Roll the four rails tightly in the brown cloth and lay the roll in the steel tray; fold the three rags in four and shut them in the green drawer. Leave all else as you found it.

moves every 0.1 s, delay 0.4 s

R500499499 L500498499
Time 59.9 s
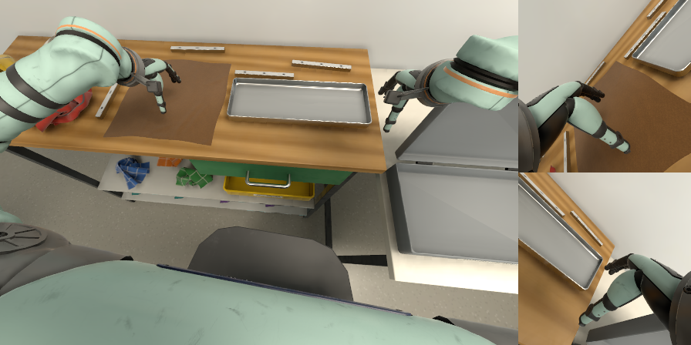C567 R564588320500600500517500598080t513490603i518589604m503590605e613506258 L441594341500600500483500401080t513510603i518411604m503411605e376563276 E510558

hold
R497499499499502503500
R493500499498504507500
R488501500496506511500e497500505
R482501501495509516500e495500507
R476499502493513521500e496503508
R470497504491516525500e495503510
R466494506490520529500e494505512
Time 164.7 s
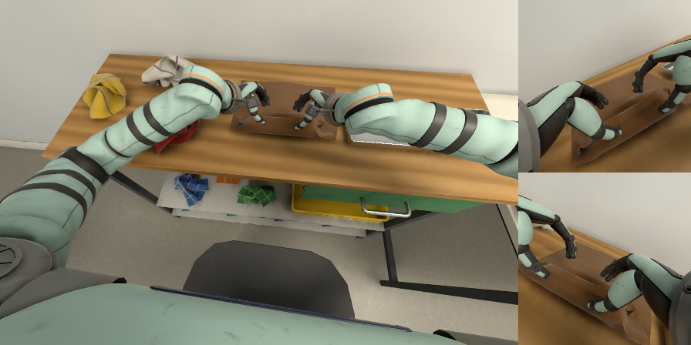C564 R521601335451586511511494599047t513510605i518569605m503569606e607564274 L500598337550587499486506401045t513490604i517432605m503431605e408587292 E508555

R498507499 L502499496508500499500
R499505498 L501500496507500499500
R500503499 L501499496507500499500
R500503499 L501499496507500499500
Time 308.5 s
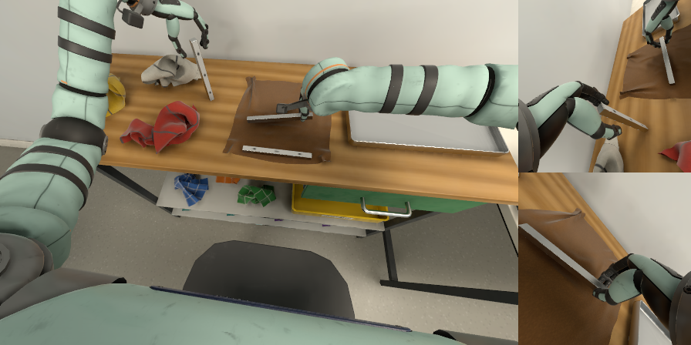C564 R526605340500600500508500600008t513529604i517550605m504550604e592547288 L458574365503600503421504439042t512488605i518433605m503433606e411576300 E508555

R496489499 L501498499500482500500
R496489499 L501498499500482500500e504501502
R496489499 L501498499500482500500
R496489499 L501498499500482500500
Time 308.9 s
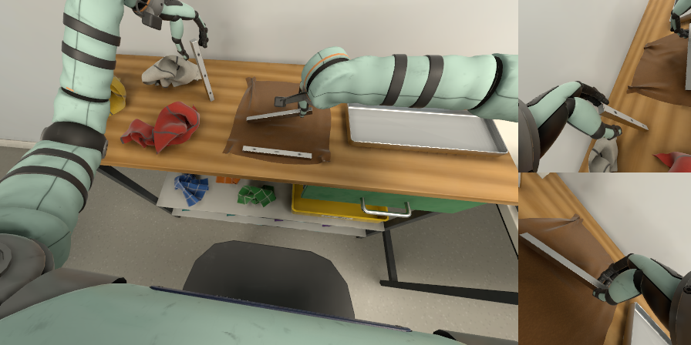C564 R524601340500600500508500600008t513529604i518550605m504550604e591545289 L459575365502600502440503420043t512488605i518433605m503433606e411577299 E508555

R497489499 L501498499500482501500
R497489499 L501498499500481501500
R496489499 L501498499500481500500i500501500m500501500
R495490499 L501498498500482500500
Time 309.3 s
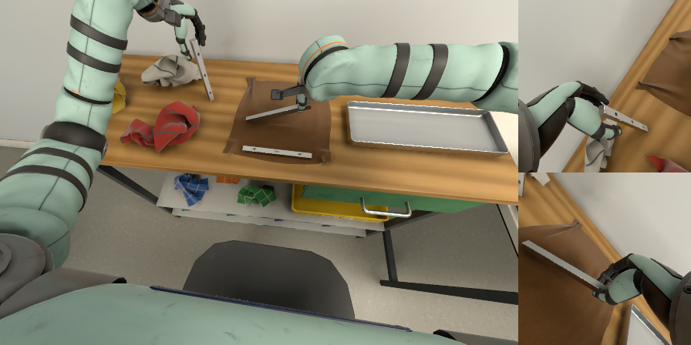C564 R523596340500600500508500600008t513529604i518550605m504550604e590542289 L459575366501600502464502407043t512488605i518433605m503433606e411576300 E508555

R495491499 L501498498499481500500t500499500i499500500e510497505
R495491499 L501498499499481500500t501495499i500503500m500502499
R494491499 L501498499500481500500t500498500i500502500m500502500
R494491499 L501498498500481500500t500496500i500503500m500502500
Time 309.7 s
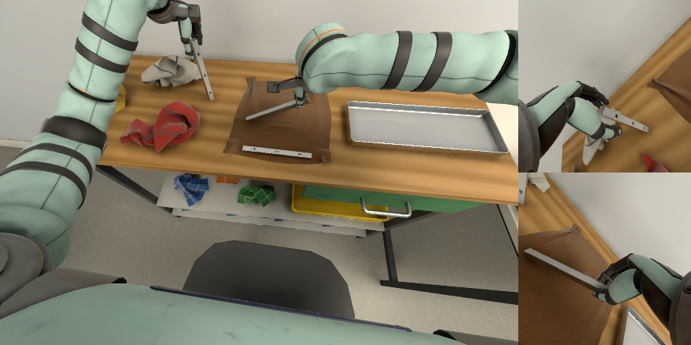C564 R521592340500600500508500600008t513529604i518550605m504550604e589540290 L459575366500600502492502400043t512488605i518433605m503433606e412574301 E508555

R494491500t502510497m500498500 L501498498500481500500t500499500m500502500e501483508
R494491500 L501498499500481500500t500497500i500502500e494472508
R494491499 L500497499500481500500t500501500i501500500e494467508
R495491498 L500497498500481499500t500496500i500503500m500502500e496464508
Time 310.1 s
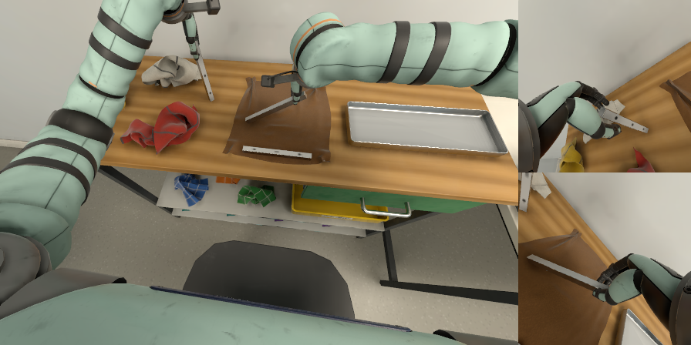C564 R518590340500600500508500600008t513529604i518550605m504550604e587538291 L459575366500600501522501402038t513485604i518435605m503435605e416573304 E508555

R495492498 L500498498499482499500t500501500i500501500m500501500e499466507
R497493499 L500497498499489500500
L500497498500496500500t500501500
hold
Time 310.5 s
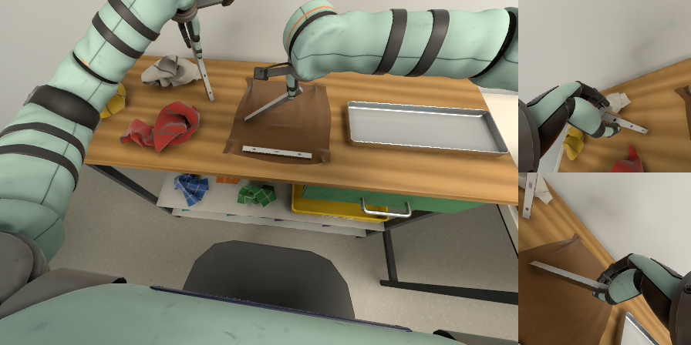C564 R515586341500600500508500600008t513529604i518550605m504551605e584536292 L459575366499600501549501413034t513484604i518437605m503436605e414562307 E508555

hold
hold
hold
L502498498
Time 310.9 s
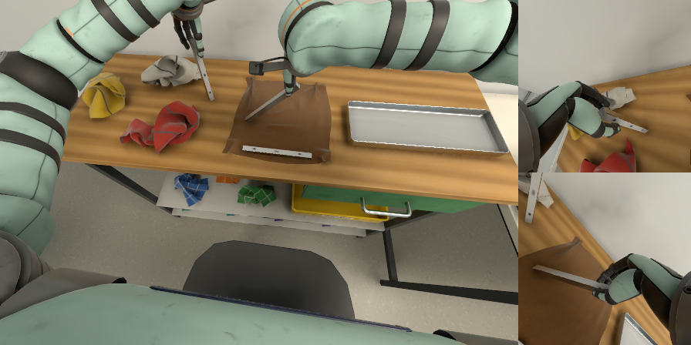C564 R514584340500600500508500600008t514529604i518550605m504551605e583534292 L459574366499600500563500423034t513484605i518438605m504437605e413551308 E508555

hold
hold
hold
L502498498500502500500t500498500i500501500e501500500
L502498498500503500500t500493499i500504500m500502500e500499500
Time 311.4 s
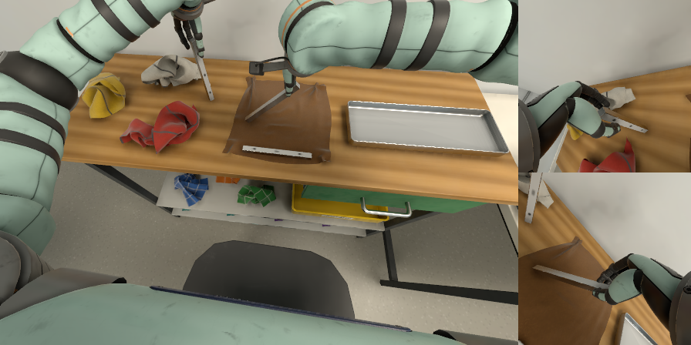C564 R514584340500600500508500600008t514529604i518550605m504551605e583534292 L459574366500600500563500423034t513484605i518438605m504437605e414551308 E508555

L502498498500503500500t500499500i500501500e500499500
L502498498500503500500t500496500i500503500
Lt500500501i500501500m500502500
L501498498500501500500t500498500i500502500m500501500
Lt501493498i500505499m500503499
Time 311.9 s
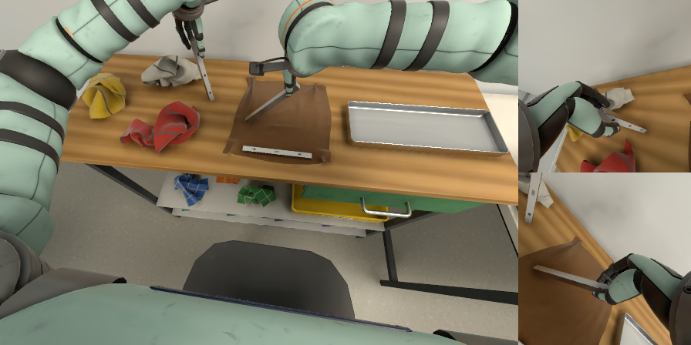C564 R514584341500600500508500600008t514529604i518550605m504551605e583534292 L460575366500600500562500421031t513482604i518439605m504438605e413551308 E508555

Lt500499500i500501500m499500500
Lt500496499i500502500m500501500
Lt499501501m500501501
Li500501500m501500500
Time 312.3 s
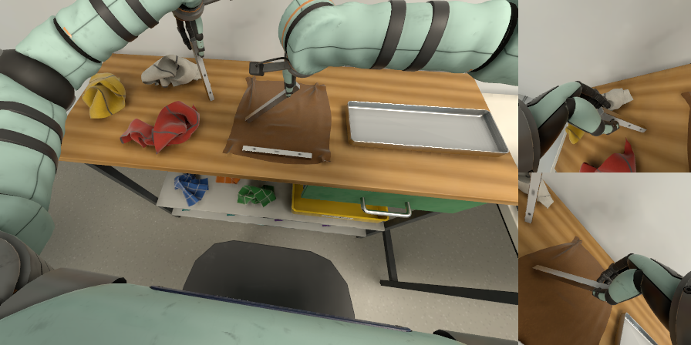C564 R514584341500600500508500600008t514529604i518550605m504551605e583534292 L460575366500600500559500419026t513480605i518441605m504440605e413551308 E508555

Lt500496499i500503499m500502499
Lt501500500i500499500m500501500
Lt500496499i500502500m500502500
Lt500501501i500500501m500501501
Lt500501500i500499500m500499500
Lt500496499i500502499m500502499
Lt500499500i500502500m500502500
Lt500497500i500503500m500504500
Lt500498501i500503501m500504501
Li500504500m500505500
Lt500497500i500504500m500505500
Lt500501500i500500499m500505500
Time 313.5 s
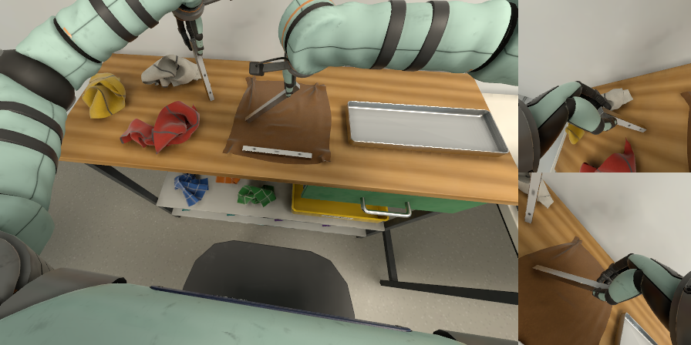C564 R514584341500600500508500600008t514529604i518550605m504551605e583534292 L460575366500600500559500419015t513473604i518447605m504444605e413551308 E508555

Lt500498500i500501500m500501500
Lt500493498i500504499m500501499
Lt501487496i500507498m500502498
Lt501486495i499508497m500504498
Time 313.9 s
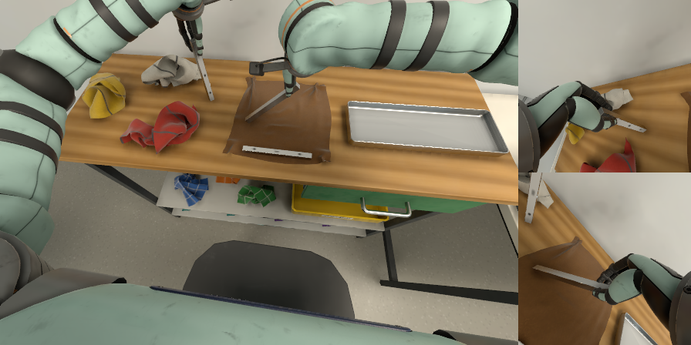C564 R514584341500600500508500600008t514529604i518550605m504551605e583534292 L460574366500600500559500419010t513472605i518449606m504449606e413551308 E508555

Lt501488496
Lt501488496i499508497
Lt501490497i500507498
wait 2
L500495498e501495501
L500492498t501492498i499506498m500503499e500490501
L501489499t501491497e500489501
L501489498t501489496i499507497m500504498e501490501
L501489498t502488496i500508497
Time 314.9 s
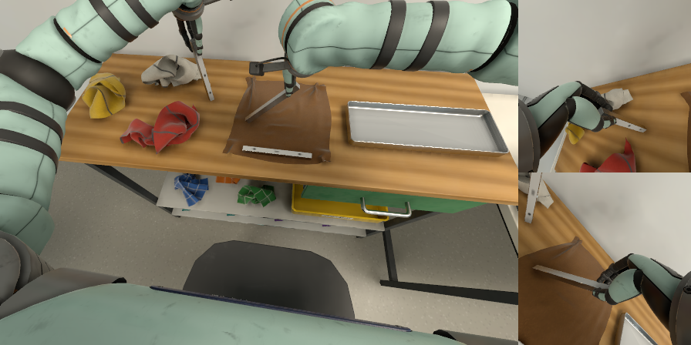C564 R514584341500600500508500600008t514529604i518550605m504551605e583534292 L460574365500600500559500419008t513471604i518450605m503450605e412550308 E508555

L500487498500501500500
L497483496500506500500
L494477495500511500500t501488496
L493474495500513500500
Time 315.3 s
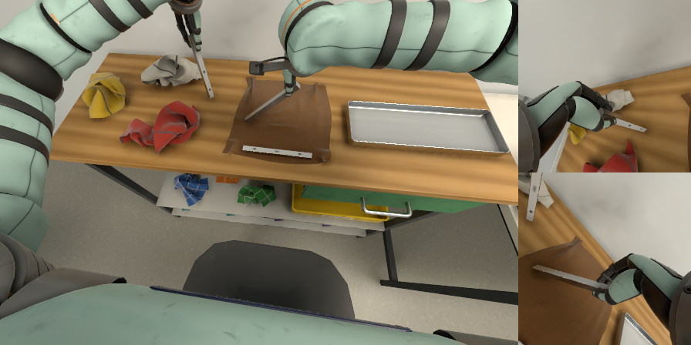C564 R514584340500600500508500600008t514529604i518550605m504551605e583534292 L460572365500600500559500419008t513471604i517450605m503450605e412546308 E508555

L493474495500514500500
L493475495500514500500
L492477494500514500500t500491497i499504499m501505498
L486483489500514500500m501506498
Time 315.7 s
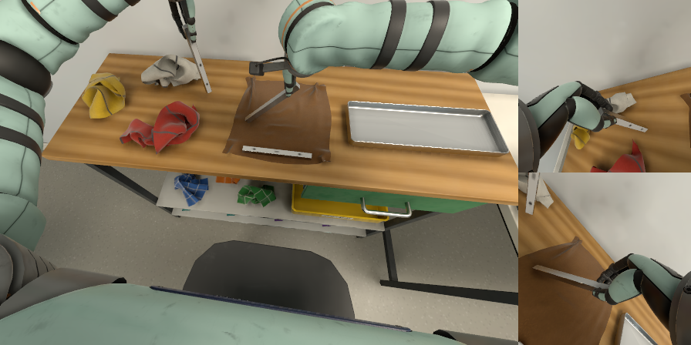C564 R514584340500600500508500600008t514529604i518550605m504551605e583534292 L459565365500600500552500414008t513471604i518450605m503450605e409543307 E508555

L481490485500514500500e480511488
L478494483500514500500
L477495483500514500500
L477495483500514500500
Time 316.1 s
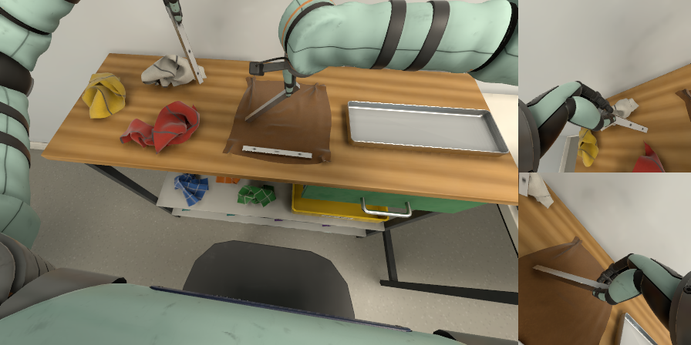C564 R514584340500600500508500600008t514529604i518550605m504551605e583534292 L454554363500600500529500404003t514468604i518454604m503449605e402542303 E508555

L477495483500514500500
L478495483499514501500
L480495484499512501500e486509485
L488496490500507500500e492508491
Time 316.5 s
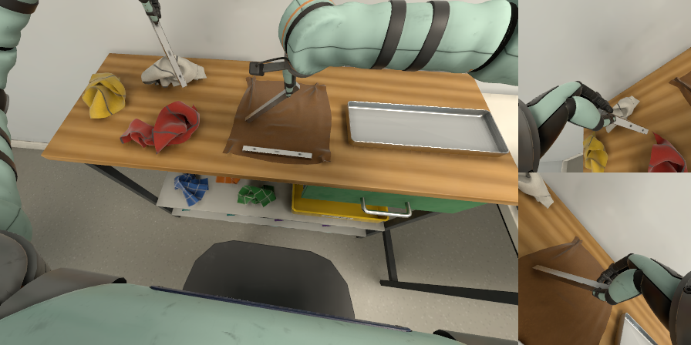C564 R514584340500600500508500600008t514529604i518550605m504551605e583534292 L444553356500600501508501400003t514468604i518454604m503450606e391547295 E508555

L497497496t499491497m500507497
hold
Rt500510497i499494499 L501497499499500501500
L501498498
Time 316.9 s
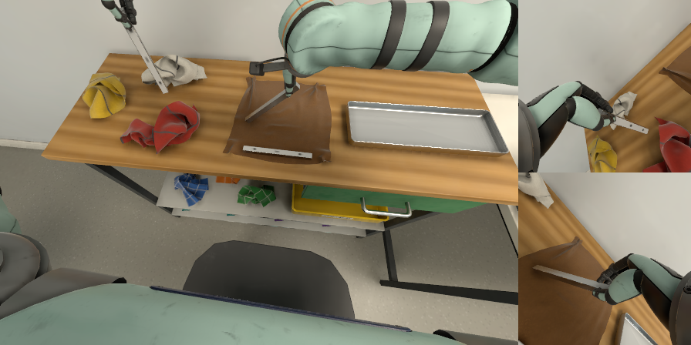C564 R514584341500600500508500600008t514529604i518550605m504551605e583534292 L436552350500600501490501401003t514468604i518454604m503450606e385550289 E508555

L501498498500500500500
R499497498
R495494499t501510496i500493497m500496498 L501497498
R491491500t501511496i500492497 L501497498
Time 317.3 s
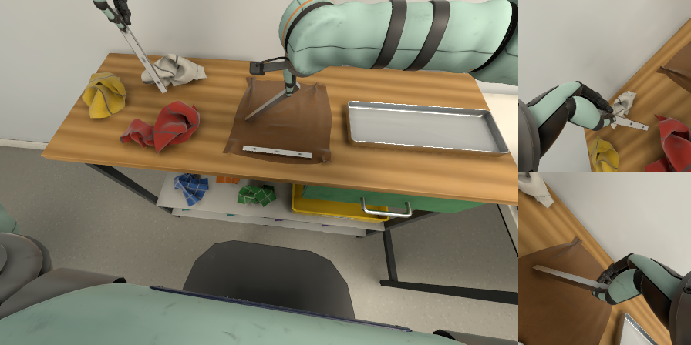C564 R514584341500600500508500600008t514530604i518551605m504551605e583534292 L434551350499600500487500401003t513468604i517454604m503450605e384550288 E508555

R489490499
R488489499t501512496
R488489499 Lt498491497i500504499m501507497
R488489499
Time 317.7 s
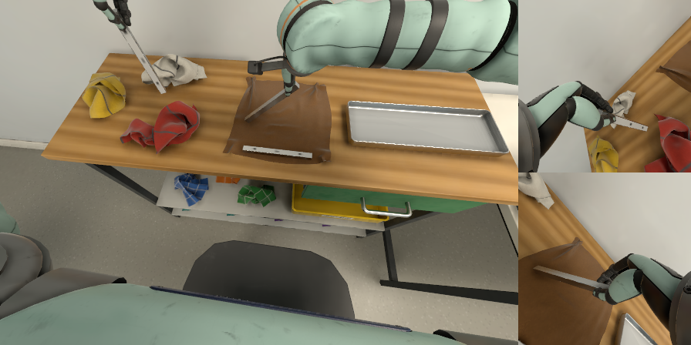C564 R513584341500600500508500600008t513530604i517550606m504551605e582534292 L435551349500600500487500401003t513468604i517454604m503450605e384550288 E508555

R488490500
R487492499
R486492499
R486493499
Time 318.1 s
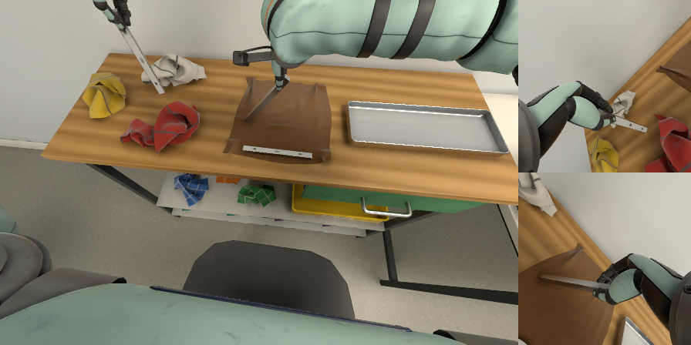C564 R507579341500600500508500600008t513530604i517550605m504550604e576531294 L435551349500600500488500401003t513468604i518454604m503450606e384550288 E508555

R487493500
R487493499
R487494499
R488495499
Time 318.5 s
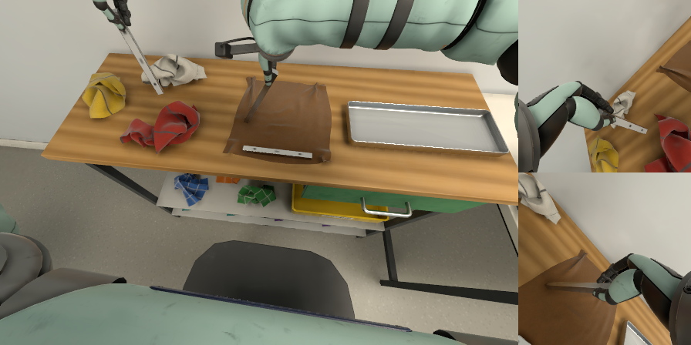C564 R501577341501600500508500600008t513530604i517550605m504550604e571529295 L435551349500600500488500401003t513468604i518455604m503450606e384550288 E508555

R488496499 Lm501508496
R488496500
R488496499
R489495499i500492497m499497500
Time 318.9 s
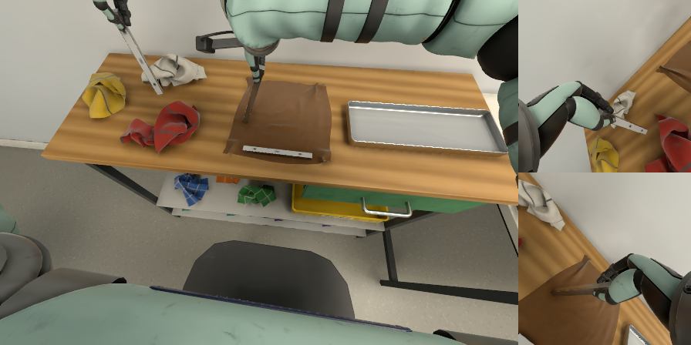C564 R495575342501600500508500600008t513530604i517550605m504550604e565528296 L435551349500600500488500401003t513468604i518455604m503450606e384550288 E508555

R494493499
R499490498
R501488498
R501488498
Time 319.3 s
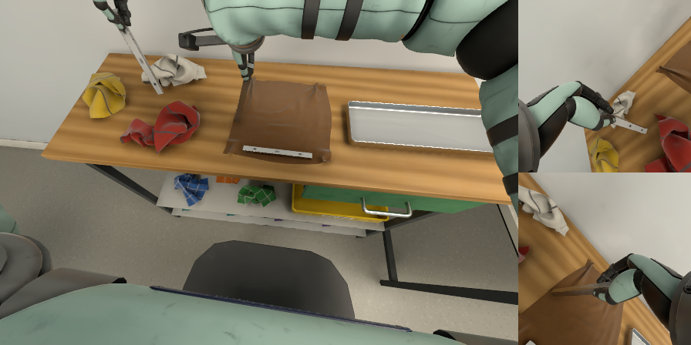C564 R489575342501600500508500600008t513530604i517550605m504550604e559528296 L435551349500600500488500401003t513468604i518455604m503450605e384550288 E508555

R501488499
R503488498
R514489496
R526489495
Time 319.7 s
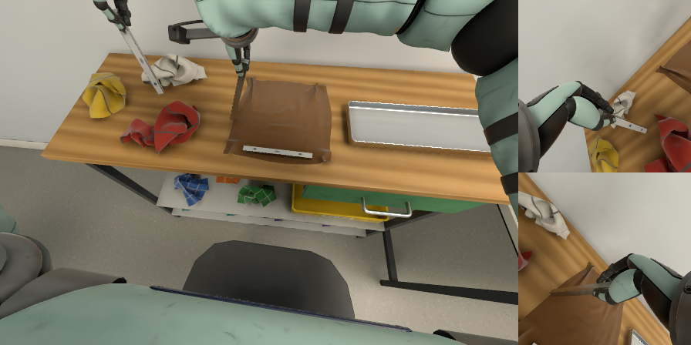C564 R488571343500600500508500600008t513530604i518550605m503550605e557526296 L435551349500600500488500401003t513468604i518455604m503450605e384550288 E508555

R532489495500501501500
R533488495
R532489495500501500500
R531489494
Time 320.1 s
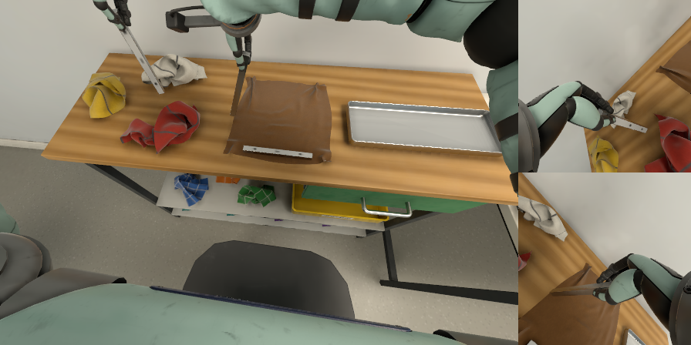C564 R492567342500600500508500600008t513530604i518550605m503550605e564523295 L435552349500600500487500401003t513468604i518455604m503450605e385550288 E508555

R531489494499501499500
R532489495499502499500
R532489495
R532489495500501500500
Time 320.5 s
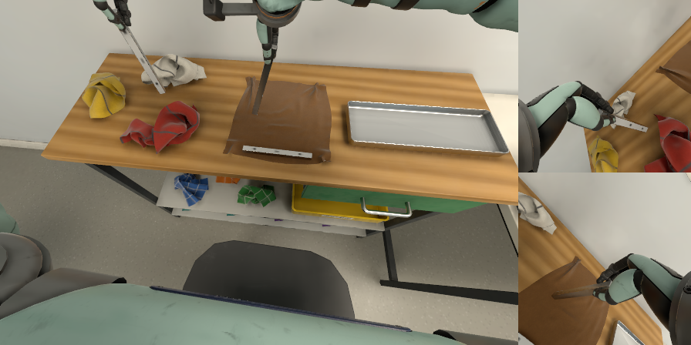C564 R503564341499600501509499600008t513530604i518550605m503550605e573522293 L435551349500600500487500401003t513468604i518455604m503450605e384550288 E508555

R532489495
R529490495500501500500
R518493496
hold
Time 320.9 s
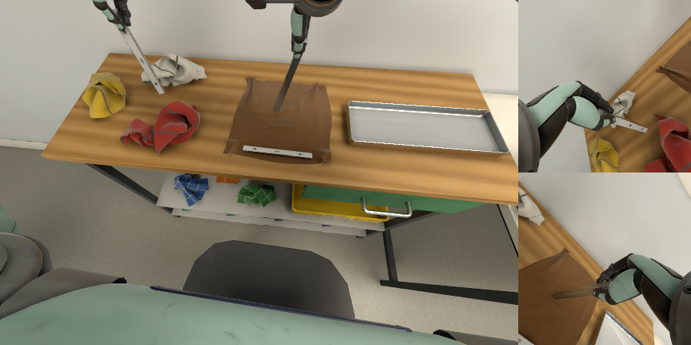C564 R519559339500600500511500599008t513530604i518550605m503550605e588519287 L435551349500600500487500401003t513468604i518455604m503450605e384550288 E508555

hold
hold
E502500
E515498
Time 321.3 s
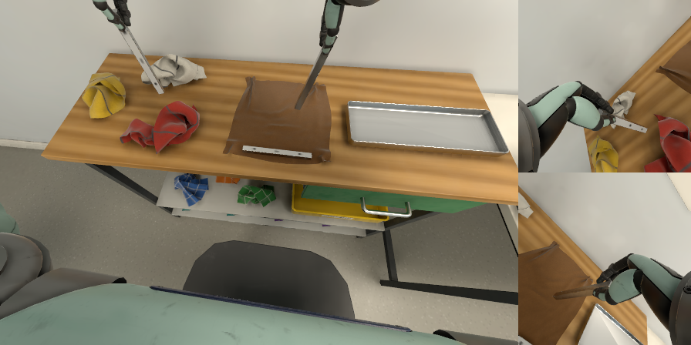C564 R528557337500600501512499599008t513530604i518550605m503550605e594518283 L434551349500600500487500401003t513468604i518455604m503450605e384550288 E508555

Rm501496498 E539495
E571491
E602487
E627484
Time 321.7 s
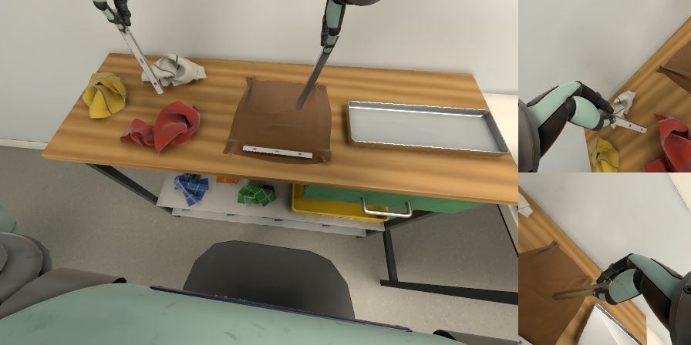C564 R528557337500600500513500599008t513530604i518550605m503550605e594518283 L435552350500600500487500401003t513468604i518455604m503450605e384550288 E508555

E644481
E652480
E649481
E637483
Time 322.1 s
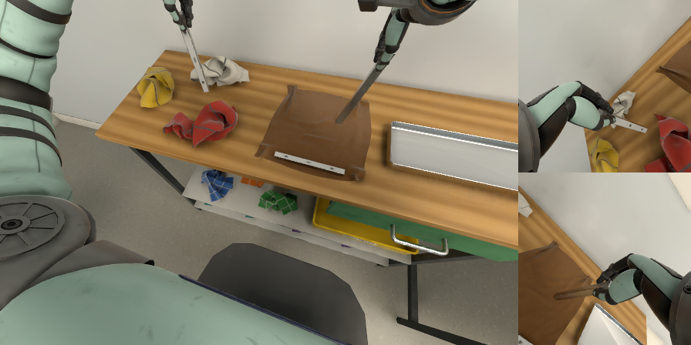C561 R554557326500600500537500593008t513530604i518550605m504550605e605519257 L467552361500600500463500407003t513468604i518455604m503450605e403551314 E523553

E615486
E586489
E552493
Li500502499m500509496
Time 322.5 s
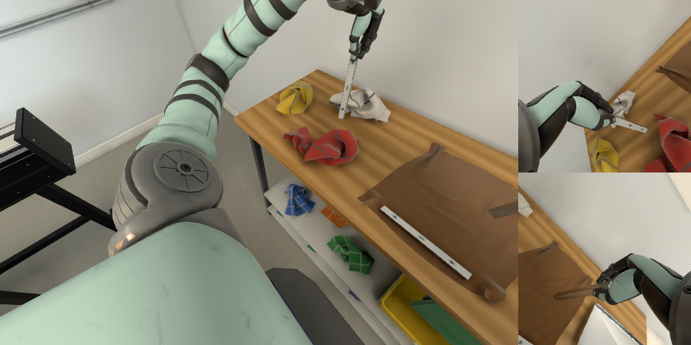C552 R602561271500600500585500552008t513530604i518550605m504550605e600522186 L553555352500600500415500448003t513468604i518455604m503450605e473554353 E560548

hold
hold
hold
hold
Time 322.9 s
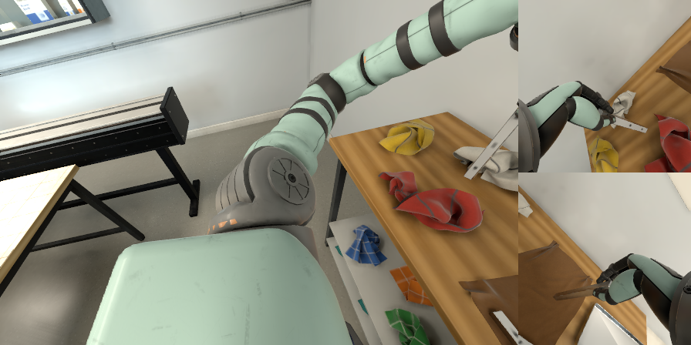C545 R610563223500600500599500512008t513530604i518550605m504550605e573525146 L599558317500600500401500488003t513468604i518455604m503450605e528556351 E584545

hold
E499500
E489502
E468506
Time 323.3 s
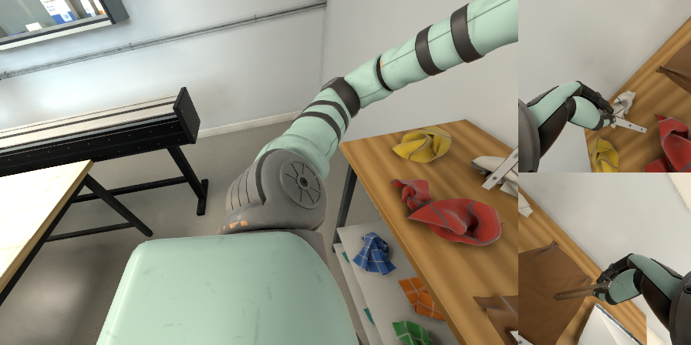C544 R610564219500600500600500508008t513530604i518550605m504550605e570525143 L602558313500600500400500492003t513468604i518455604m502450605e532557350 E586545

E439510
E410515
E383520
E361524
E345526
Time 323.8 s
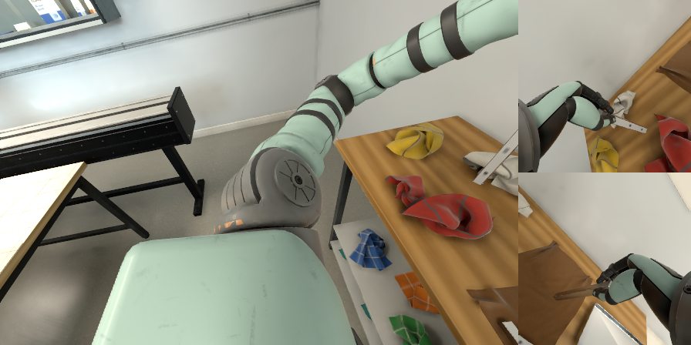C546 R610563228500600500599500516008t513530604i518550605m504550605e577525150 L595558321500600500401500484003t513468604i518455604m502450605e522556352 E582546

E337527
E336527
E342527
E355525
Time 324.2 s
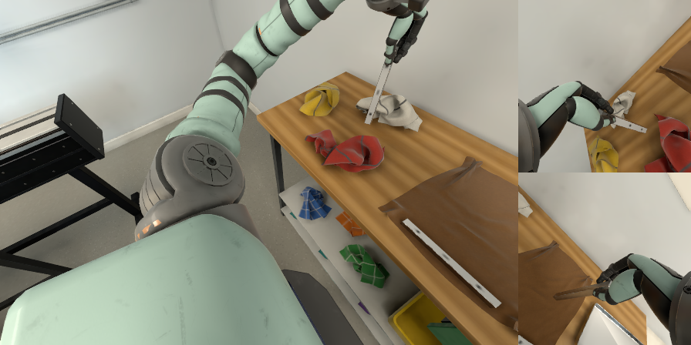C554 R599560276500600500583500556008t513530604i518550605m504550605e602522191 L547555355500600500417500444003t513468604i518455604m502450605e467553352 E557550

E375521
E401516
E432511
E462506
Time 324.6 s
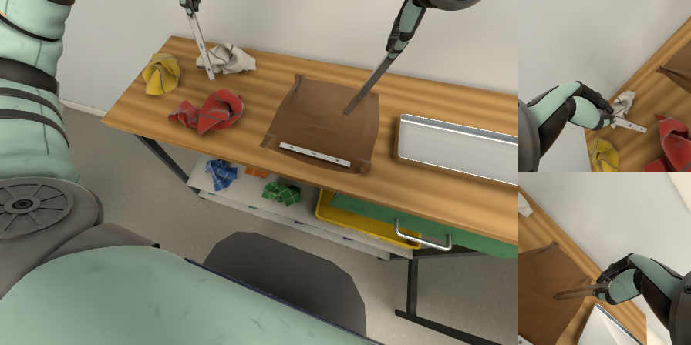C565 R543556333500600500526500597008t513530604i518550605m504550605e601518270 L452551358500600500474500403003t513468604i518455604m502450605e393549304 E516557

hold
hold
hold
hold
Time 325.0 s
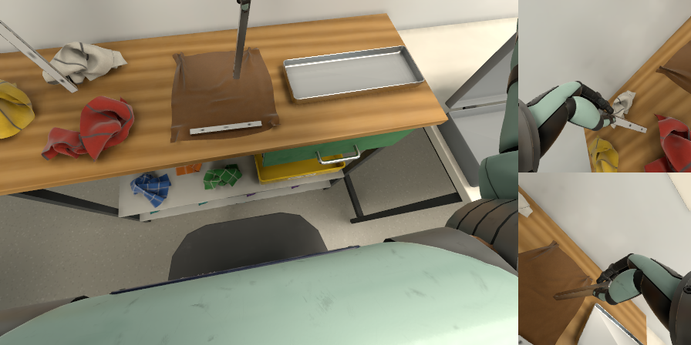C570 R490555343500600500479500598008t513530604i518550605m504550605e570517314 L398550324500600500521500402003t513468604i518455604m502450605e370548249 E488561

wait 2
B499501500
B497505500
B492512500
B486519500
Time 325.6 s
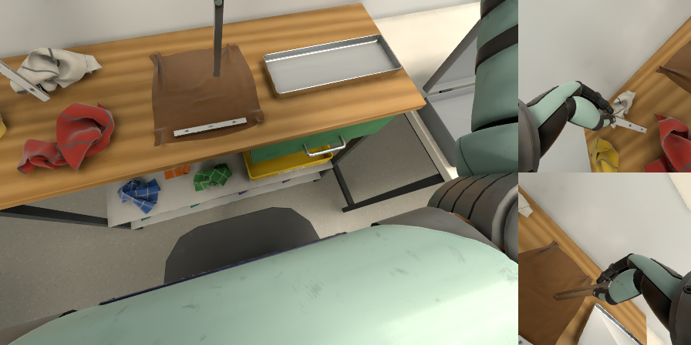C571 R483555343500600500473500596008t513530604i518550605m504550605e565516318 L393550318500600500527500404003t513468604i518455604m502450605e370548242 E485562

B481527500
B477534500
B473539500
B469544500
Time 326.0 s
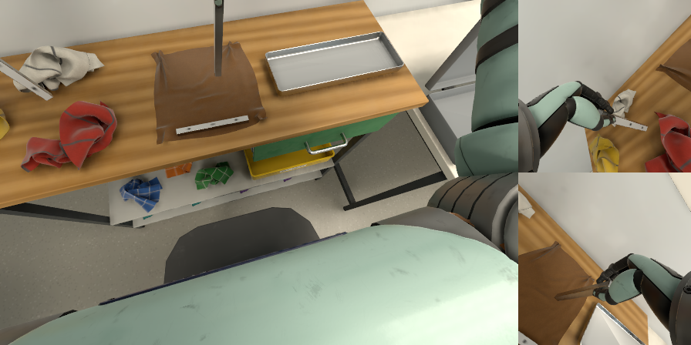C571 R483555342500600500473500596008t513530604i518550605m504550605e565516318 L392549318499600499527500404003t513468604i518455604m502450605e369548241 E485562

B466549500
B464552500
B463554500
B461556500
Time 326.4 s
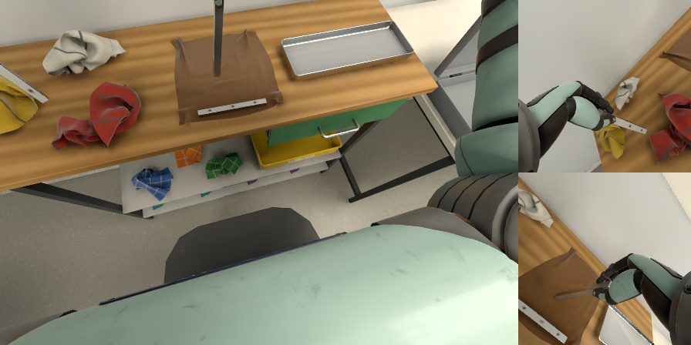C571 R484555343500600500473500596008t513530604i518550605m504550605e567516320 L393549318499600500527500404003t513468604i518455604m502450605e371548244 E485562

B461557499
Rt502511497i499491497 B462556499
B463553500
B465550500
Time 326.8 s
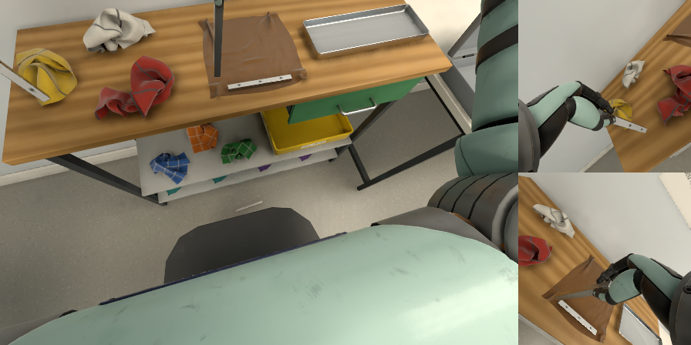C571 R483555343500600500473500596008t513530604i518550605m504550605e568516321 L393549318499600500527500404003t513468604i518455604m502450605e372548245 E485562

B467547500
B470543500
B475537500
B479530500
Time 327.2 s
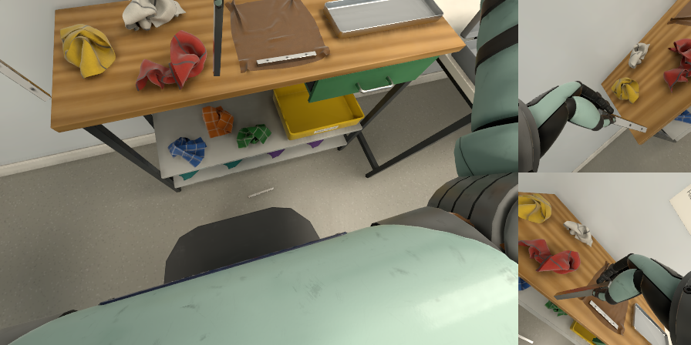C570 R484555343500600501473500596008t514529604i518550605m504550605e568517321 L393550318500600500527500404003t513468604i518455604m502450605e372548245 E485562

B483524500
B488517500
B494509500
R503498500
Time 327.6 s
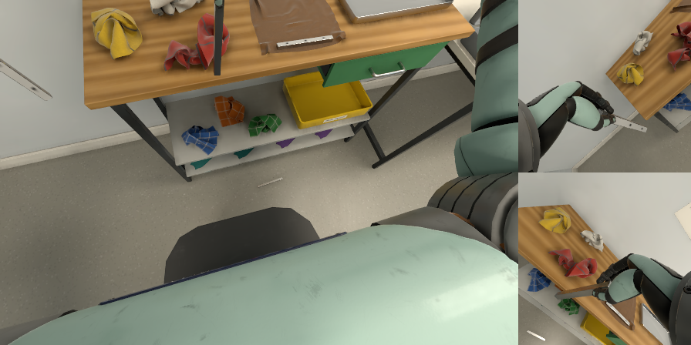C570 R484555343500600501473499596008t514529605i518550605m504550605e567517319 L393550319500600500527500404003t513468604i518455604m502450605e371548244 E485562

hold
hold
R500497497500500500500
hold
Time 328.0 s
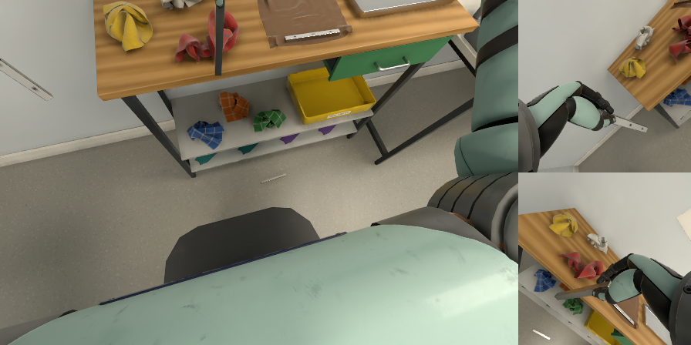C570 R484555344500600501473499596008t514529605i518550605m504550605e567517319 L393550319500600500527500404003t513468604i518455604m502450605e371548244 E485562

hold
hold
Rt501512496i499492497m500497499
hold
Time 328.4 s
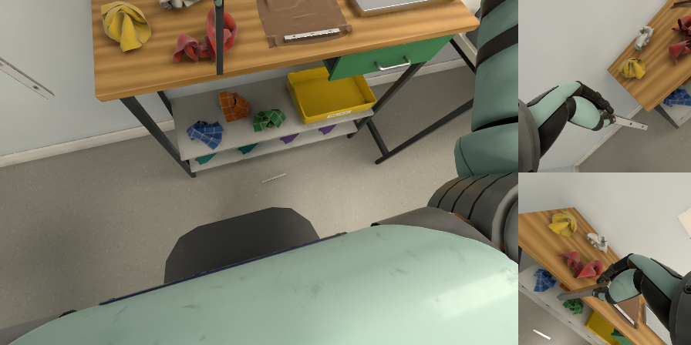C571 R483555343500600500473500596008t514529605i518550605m504550605e565516318 L393549318500600500527500404003t513468604i518455604m502450605e369548242 E485562

hold
R510507495 L502509492
R520517492 L503521487
R524521492 L503524485
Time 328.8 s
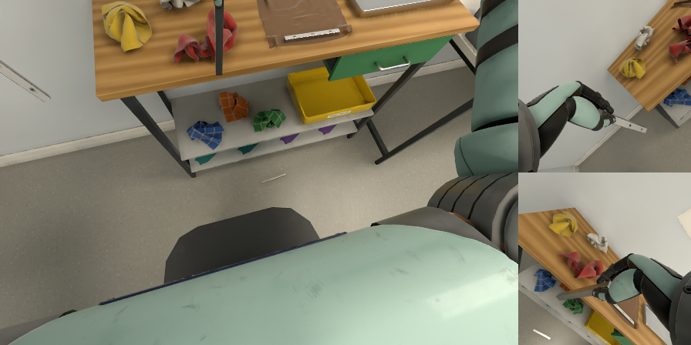C571 R484555343500600500473500596008t514529605i517550605m504550605e565516318 L393550318500600500527500404003t513468604i518455604m502450605e370548242 E485562

R524521492500501500500 L504524486500501500500e499522486
R523520492 L503525486e501524487
R522520493 L503525486
R522520493 L503524486
